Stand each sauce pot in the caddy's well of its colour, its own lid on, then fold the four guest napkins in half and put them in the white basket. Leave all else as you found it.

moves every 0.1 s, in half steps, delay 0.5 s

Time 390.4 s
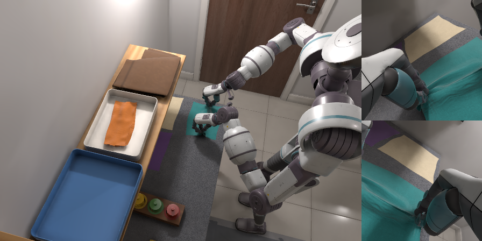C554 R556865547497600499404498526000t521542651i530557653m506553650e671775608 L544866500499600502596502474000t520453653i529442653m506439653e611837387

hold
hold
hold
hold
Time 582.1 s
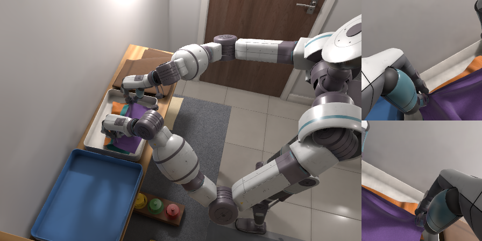C554 R452772475472596500406473522000t521541653i529557653m507556652e565761553 L441772429475596513594528478000t521459652i529442653m506444651e555797365

hold
hold
hold
hold
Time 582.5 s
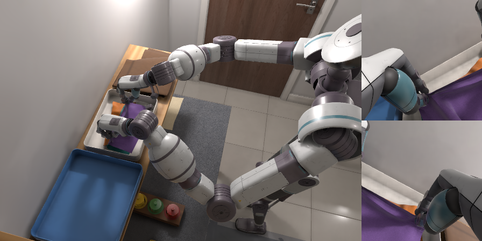C554 R448773476472596500406472522000t521541653i529557653m507556652e565761552 L437773429475596513594528478000t521459652i529442653m506444651e553795367

hold
hold
hold
R500504502500500498500 L500502500498500498500
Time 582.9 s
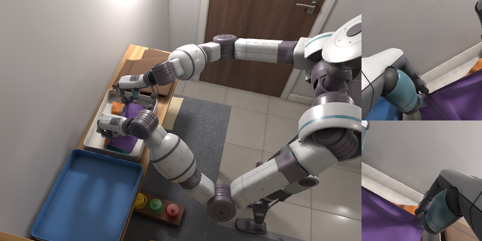C554 R448773476472596500406472522000t521541653i529557653m507556652e564760552 L437773430474596513594528479000t521459652i529442653m506444651e553795367

R500506502500500496500 L500506500498500496500
R500508500499500494500 L500508500499500494500
R502508500497500492500 L500510498497500492500
R504510500497500490500 L502508498497500490500
R506508499497500488500 L506508499497500488500
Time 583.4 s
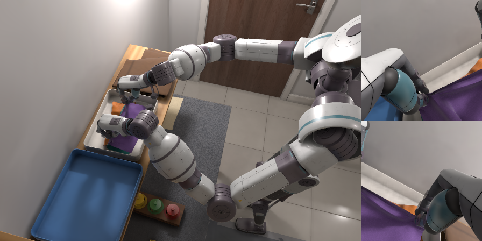C554 R448773476471596500406472522000t521541653i529557653m507556652e564760552 L437773429474596513594528479000t521459652i529442653m506444651e553795367

R510508497497500488500 L510508497497500488500
R514506498497500488500 L513506495497500488500
R516504498497500488500 L515504496497500488500
R517502496497500488500 L517502496497500488500
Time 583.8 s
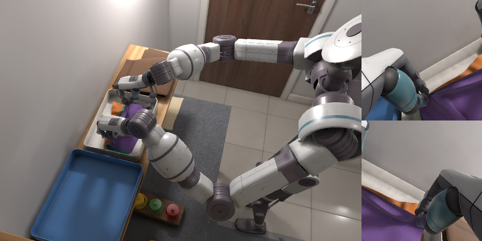C554 R449775476477597498405478522000t521541653i529557653m507556652e564760552 L438775429479597512595523478000t521459652i529442653m506444651e552794368

R517502496499500490500 L517502496497500490500
R517502496499500492500 L517502494497500492500
R515500496499500492500 L515500496497500494500
R512500497499500494500 L513500495499500494500
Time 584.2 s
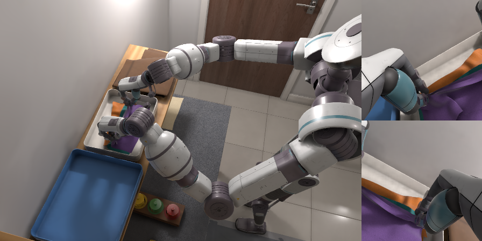C554 R451777475486599496404487523000t521542653i529557653m507556652e563759550 L440776429488599510597514478000t521459652i529442653m506444651e550792368

R510500499 L510500497
R506502501500500498500 L506502499
R502500500500500498500
hold
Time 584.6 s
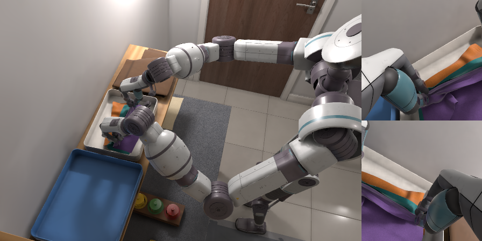C554 R455777474492600495403494523000t521542652i529557653m507556652e563759550 L444777428495600508597507478000t521458652i529442653m506444651e549791368

hold
L500500500500502498500
hold
hold
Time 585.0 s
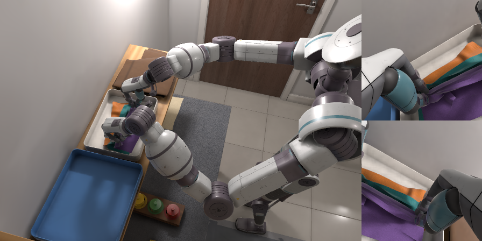C554 R457777474495600495403496523000t521542652i529557653m507556652e563759550 L446777427497600508597504478000t521458652i529442653m506444651e549791368

hold
hold
R502498500 L500498498
R502494500 L502494498
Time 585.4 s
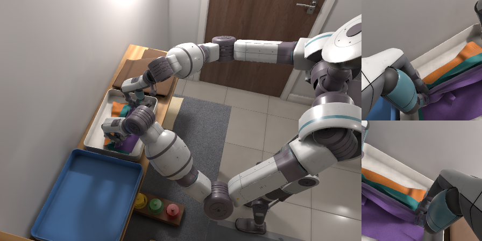C554 R457777474495600495403496523000t521542652i529557653m507556652e563759550 L446777427498600508597504477000t521458652i529442653m506444651e549791368

R502486500500500502500 L502486498500500502500
R504480498 L504480498500500504500
R506476499502500504500 L506476499
R508474497 L508474499502500504500
R510472497502500504500 L510472497502500504500
R512474497502500504500 L515474496502500504500
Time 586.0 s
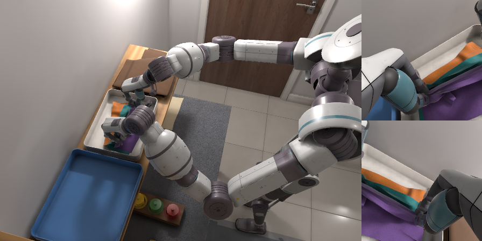C554 R457776474495600495403496523000t521542652i529557653m507556652e563759550 L447776427498600508597504477000t521458652i529442653m506444651e549791368

R517476496502498504500e503488512 L517476496502500504500
R519478496502498504500 L519478496501500506500
R521478496501500506500 L519478496
R521480496 L521480494500500504500
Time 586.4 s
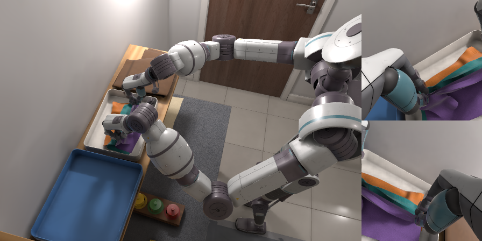C554 R458772474492600495403494523000t521542652i529557653m507556652e563758550 L447771427495600508597507477000t521458652i529442653m506444651e548790367

R521480496502500504500 L521480494502500504500
R521480496502500504500 L521482494502500504500
R521484494502500504500 L519484494502500504500
R519488496 L517486496
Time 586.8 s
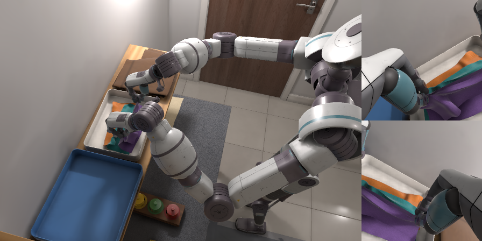C554 R462766473488599496403489522000t521542652i529557653m507556652e563756552 L451765426491599509597511477000t521458652i529442653m506444651e549790365

R512492497 L512492497500500502500
R506496499500500500500 L508496499
R502498498
hold
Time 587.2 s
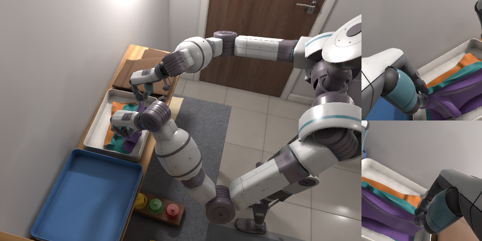C554 R466762472484599497404486523000t521542653i529557653m507556652e564755554 L456761425487599510596515477000t521458652i529442653m506444651e550791363

hold
L500500498
hold
hold
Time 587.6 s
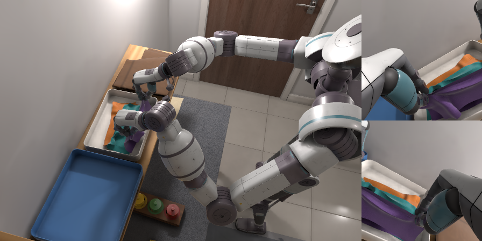C554 R469760471484599497404485523000t521542653i529557653m507556652e564755555 L458760425486598510596516477000t521458652i529442653m506444651e551791362

hold
hold
hold
hold
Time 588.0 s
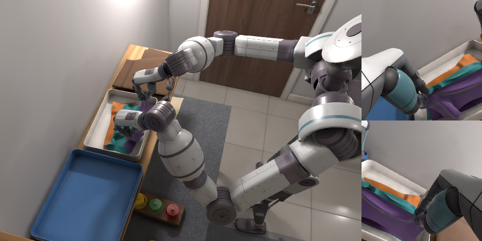C554 R469760471484599497404485523000t521542653i529557653m507556652e564755555 L458760425486599510596516477000t521458652i529442653m506444651e551791362

hold
hold
hold
hold
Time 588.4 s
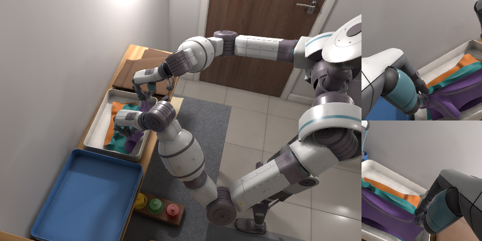C554 R469760471484599497404485522000t521542653i529557653m507556652e564755555 L458760425486599510596516477000t521458652i529442653m506444651e551791362

hold
hold
R502502500
R504504500 L502504500
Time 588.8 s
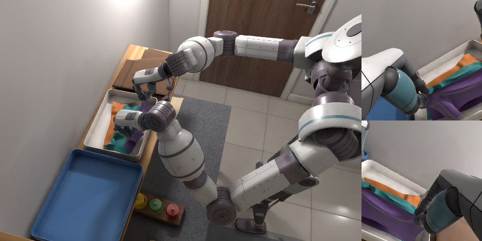C554 R469760471484599497404485522000t521542653i529557653m507556652e564755555 L458760425486599510596516477000t521458652i529442653m506444651e551791362

R504508500 L504508498
R504512500 L506512499
R502516500 L502516498
R500518500 L498520500
R494518501 L494518501
R490516503 L490516503
R485514504 L486514502
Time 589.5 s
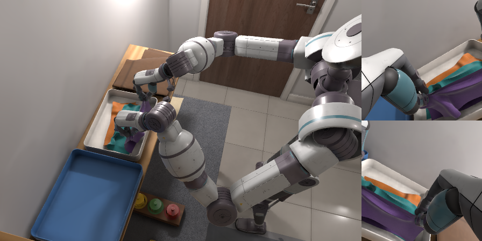C554 R469761471484599497404485522000t521542653i529557653m507556652e564756555 L459761425486599510596516477000t521458652i529442653m506444651e552792362

R485512504e500498502 L484512502
R483512504 L483510504
R483512504 L483510504
R485512504 L485512504
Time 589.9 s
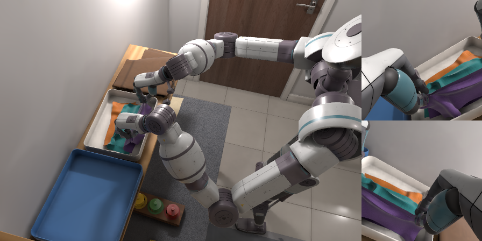C554 R469765471484599497404485522000t521542653i529557653m507556652e565758555 L458765425486599510596516477000t521458652i529442653m506444651e554794361

R485512504 L485512504
R483512504 L483512504
R483512504 L484512502
R486512502 L484512502
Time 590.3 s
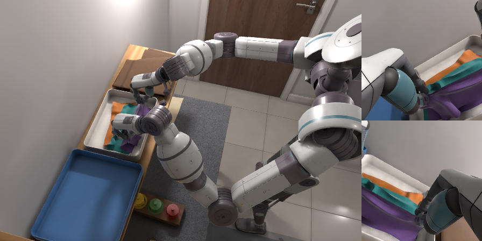C554 R465768472484599497404485523000t521542653i529557653m507556652e565758555 L455767425486599510596516477000t521458652i529442653m506444651e553794362

R486512502 L483512504
R483512504 L483512504
R483510506 L485510504
R485510504 L486508502
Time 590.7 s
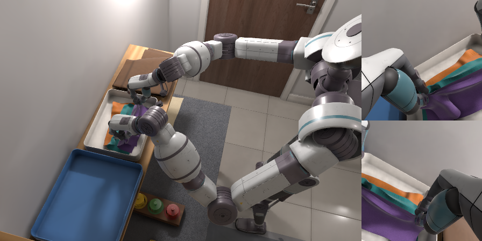C554 R462770473484599497404485522000t521542653i529557653m507556652e565759554 L451770426486599510596516477000t521458652i529442653m506444651e553794364

R488510503 L488510503
R492506501 L492506501
R496502502 L496504500
R498500502 L498500500
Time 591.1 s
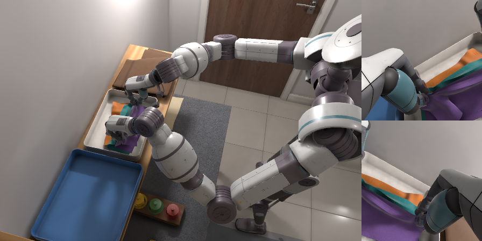C554 R459773473484599497404485522000t521542653i529557653m507556652e565759553 L448772427486599510596516477000t521458652i529442653m506444651e553794365

hold
hold
R500502502 L498502500
R498502502 L496504500
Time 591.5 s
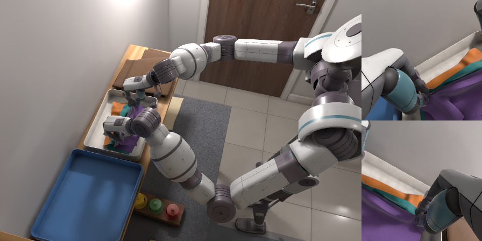C554 R456774474484599497404485522000t521542653i529557653m507556652e564760552 L445774428486599510596516477000t521458652i529442653m506444651e552794366

R494504501 L494504501
R492506501 L494506501
R490508503 L492508503
R490510503 L490510503
R490510503 L488508503
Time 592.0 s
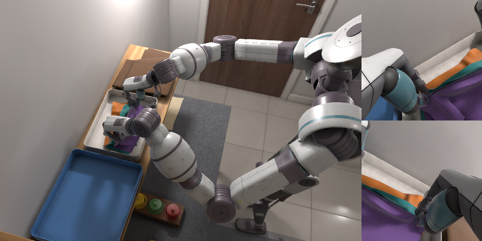C554 R456775474484599497404485522000t521542653i529557653m507556652e564760552 L445774428486598510596516478000t521458652i529442653m506444651e552794366

R490510503e498496500 L488510503
R490508503 L490510503500500498500
R490506503500500498500 L492508501
R494506501 L494504501498500498500
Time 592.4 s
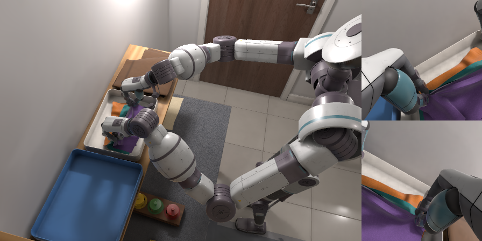C554 R454776475484599497404485523000t521542653i529557653m507556652e564760551 L443776428486599510596516478000t521458652i529442653m506444651e552794366

hold
R498502500 L498502500
hold
R500500500 L500500500
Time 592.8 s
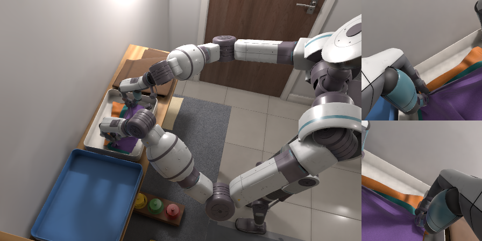C554 R452778475484599497404485523000t521542653i529557653m507556652e564760551 L441778429487599510596515478000t521458652i529442653m506444651e551794368

hold
hold
hold
Rt503525491i500487493m499498498 Lt503476491i499514493m500502498
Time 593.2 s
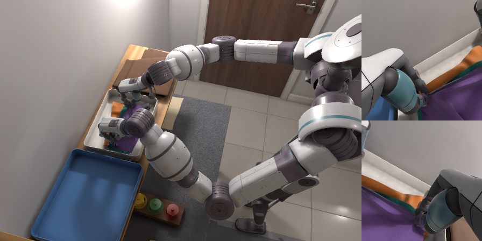C554 R451779475485599497404486523000t521542653i529557653m507556652e564760550 L440778429488599509596514477000t521458652i529442653m506444651e551793368

Rt502513496i501501500m499509501 Lt502488497i500500499m499491502
Rt501498500i502517501m499516502 Lt500502500i500483501m499483502
Rt501492501i502521501m500519502 Lt500509502i497477502m500479503
Rt500488502i501521500m500515501 Lt501512502i498478501m500482502
Rt499493501i500511500m500511501 Lt500507501i499489500m500490501
Ri500503500 Li499497500
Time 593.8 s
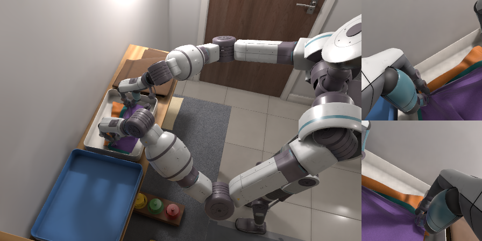C554 R451779475485599497404486522000t521542652i528559654m507557652e564760550 L440778429488599510596514477000t521457652i533443653m506443651e551793368

Ri500499500 Li500501500
hold
hold
hold
